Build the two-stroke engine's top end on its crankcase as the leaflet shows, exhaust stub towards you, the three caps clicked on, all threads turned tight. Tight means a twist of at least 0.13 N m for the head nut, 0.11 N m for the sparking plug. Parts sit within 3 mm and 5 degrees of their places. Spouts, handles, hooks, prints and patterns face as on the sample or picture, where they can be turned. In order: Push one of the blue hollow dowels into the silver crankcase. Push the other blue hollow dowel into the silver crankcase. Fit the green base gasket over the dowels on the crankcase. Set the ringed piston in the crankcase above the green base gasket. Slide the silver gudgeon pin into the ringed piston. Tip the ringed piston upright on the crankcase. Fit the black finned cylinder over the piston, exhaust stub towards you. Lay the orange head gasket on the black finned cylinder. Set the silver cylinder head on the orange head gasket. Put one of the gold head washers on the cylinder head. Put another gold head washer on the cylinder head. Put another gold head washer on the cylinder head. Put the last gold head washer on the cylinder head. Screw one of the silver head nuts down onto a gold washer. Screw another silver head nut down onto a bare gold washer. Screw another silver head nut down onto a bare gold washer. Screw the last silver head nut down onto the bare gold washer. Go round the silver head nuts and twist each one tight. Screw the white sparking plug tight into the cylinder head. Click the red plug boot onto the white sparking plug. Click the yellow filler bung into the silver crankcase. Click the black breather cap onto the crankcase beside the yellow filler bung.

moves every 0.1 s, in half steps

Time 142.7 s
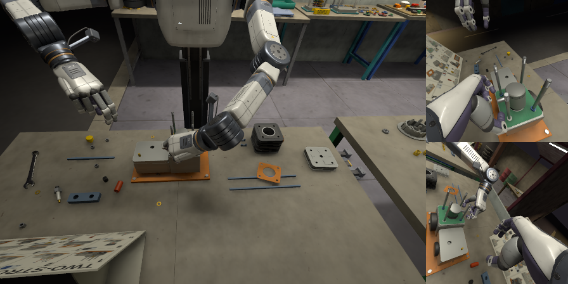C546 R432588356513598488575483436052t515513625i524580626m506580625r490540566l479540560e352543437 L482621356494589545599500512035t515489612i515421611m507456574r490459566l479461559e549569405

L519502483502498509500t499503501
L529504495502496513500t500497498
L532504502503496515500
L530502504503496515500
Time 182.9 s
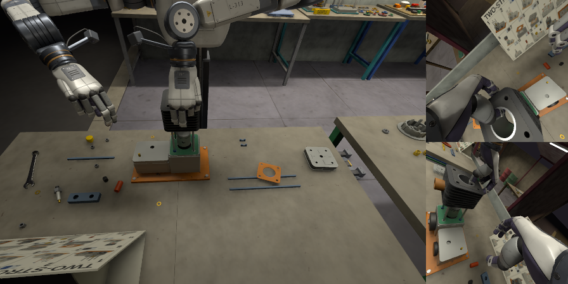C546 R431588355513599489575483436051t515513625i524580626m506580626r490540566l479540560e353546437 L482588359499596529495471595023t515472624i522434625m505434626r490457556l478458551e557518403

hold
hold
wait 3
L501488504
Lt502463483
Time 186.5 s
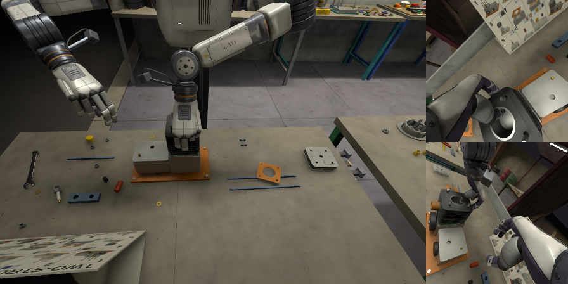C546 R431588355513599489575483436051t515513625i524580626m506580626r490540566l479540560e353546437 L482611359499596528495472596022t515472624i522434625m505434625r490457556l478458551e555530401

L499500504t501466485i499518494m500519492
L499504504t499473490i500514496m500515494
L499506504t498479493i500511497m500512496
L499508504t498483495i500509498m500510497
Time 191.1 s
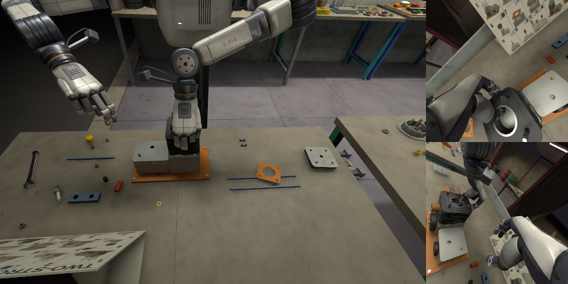C546 R431588356513599489575483436051t515513625i524580626m506580626r490540566l479540560e353546437 L483610359499596527495473596024t515472624i524433626m507433625r490460565l479461559e555529401

Lt504463483i497522492m499520491l501500497
Lr500500497l501500497
Lt504462482i497522492m499520491r500500497l501500497
Lr500500497
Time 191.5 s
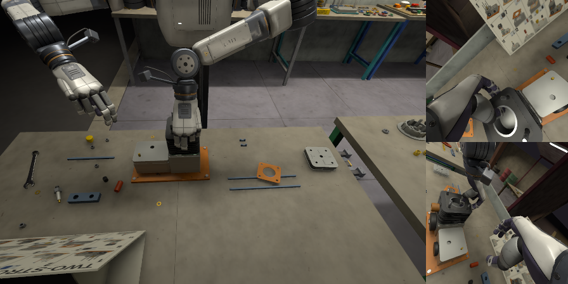C546 R431588356513599489575483436051t515513625i524580626m506580626r490540566l479540560e353546437 L483610359499596526495474596022t516471624i524434626m507434625r490460561l479461555e555529401

Lr500500497l500500498
hold
Lr500499497l500499498
L500496502497500504500
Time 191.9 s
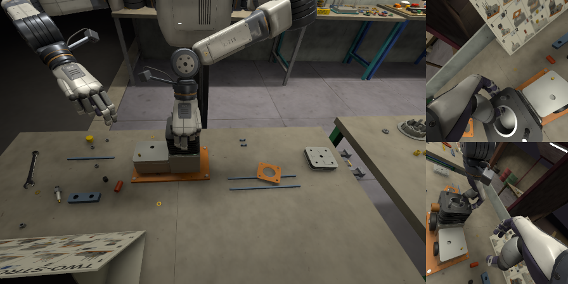C546 R431588356513599489575483436051t515513625i524580626m506580626r490540566l479540560e353546437 L483610359499596526495474596022t516471624i524434626m507434625r491460558l479460553e555529401

L500494502
Lr499499499l500499499
L498496500500500502500
L500498500
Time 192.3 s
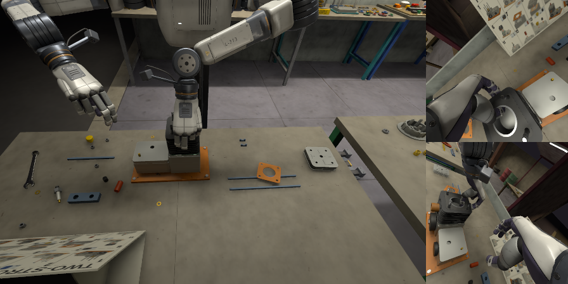C546 R432588355513599489575483436051t515513625i524580626m506580626r490540566l479540560e353546437 L483610359497597525495475597022t516471624i524434626m507434625r490458557l479459551e556529401

Lr500499499l500499499
L500502502
hold
L500504502
L500506502
L500508502
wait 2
L500504502
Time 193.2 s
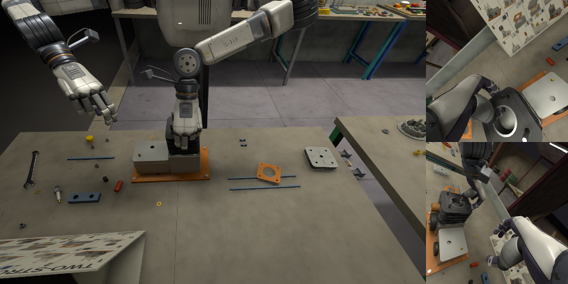C546 R432588356513599489575483436051t515513625i524580626m506580626r490540566l479540560e353546437 L483611359497597524495476597022t516471624i524434626m507434625r490458556l478458551e556529401

L500498502
L500492502
L500488502
L500486502
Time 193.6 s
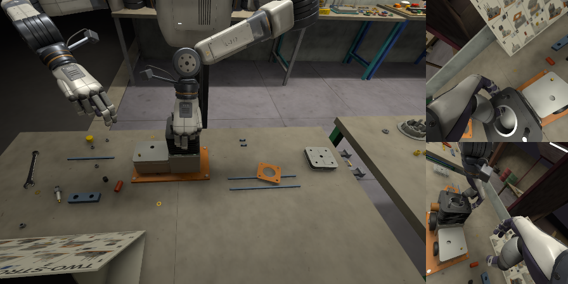C546 R431588355513599489575483436051t515513625i524580626m506580626r490540566l479540560e353546437 L483610359497597525495475597022t516471624i524433626m507434625r490458556l478458551e556529401

hold
hold
hold
L500490500501500504500
L502490498501500506500
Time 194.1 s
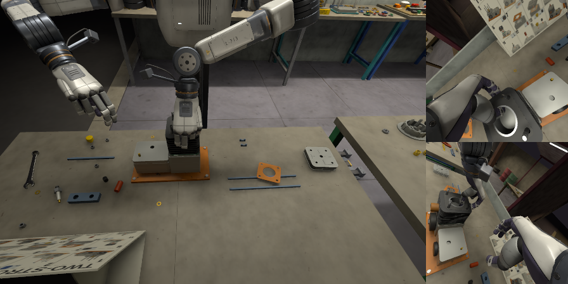C546 R431588355513599489575483436051t515513625i524580626m506580626r490540566l479540560e353546437 L483610359496597525495475597022t516471624i524434626m507434625r490458556l478458551e557529401

L504490501501502508500
L506492501501502508500
L504492501501500506500
hold
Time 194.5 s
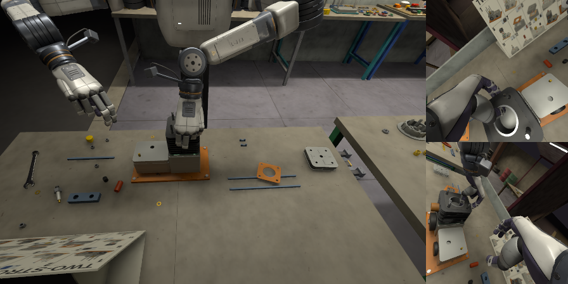C546 R431588355513599489575483436051t515513625i524580626m506580626r490540566l479540560e353546437 L483610359491597524497476597022t516471624i524434626m507434625r490458556l478458551e560529402

hold
hold
L500490500
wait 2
L500490500501500504500
L500488500501500506500
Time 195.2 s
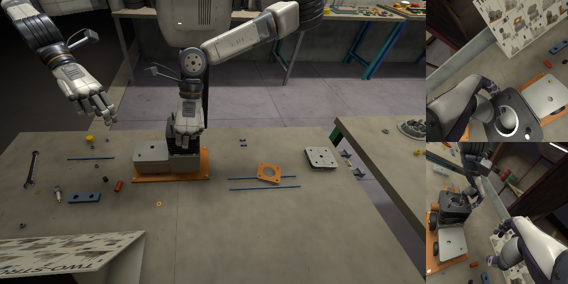C546 R431588355513599489575483436051t515513625i524580626m506580626r490540566l479540560e353546437 L483610359490597524497476597022t516471624i524434626m507434625r490458556l478458551e560530402

L502486500501500508500
L502486500501500508500
hold
Lt502462482i497521492r500499500
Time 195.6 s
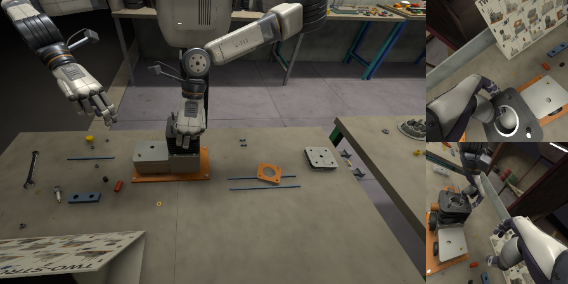C546 R431588355513599489575483436051t515513625i524580626m506580626r490540566l479540560e353546437 L483609359486596524498476597022t516471624i524434626m507434625r490458556l478458551e563530402

hold
hold
L500486500504500501500
L500486500506500501500
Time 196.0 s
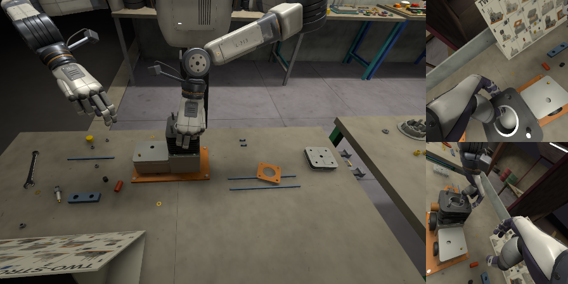C546 R431588355513599489575483436051t515513625i524580626m506580626r490540566l479540560e353546437 L483609359486596524497476597022t516471624i524434626m507434625r490457556l478458551e563530402

L500488500508498501500t504462482
L500488500510498502500
hold
hold
